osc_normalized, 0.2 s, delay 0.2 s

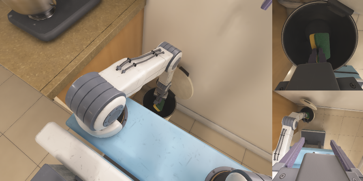R 578 -68 1170, 0 0 -100, 0 -100 0, 80. L 645 130 370, -1 0 -100, 17 -99 0, 7. Camera 213 34 1343, 38 25 -89, 54 -84 0

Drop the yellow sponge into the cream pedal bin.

[0.000, 0.000, 0.000, 0.000, 0.000, 0.000, -1.00, -0.002, -0.007, -0.013, 0.000, 0.000, 0.000, 0.86]
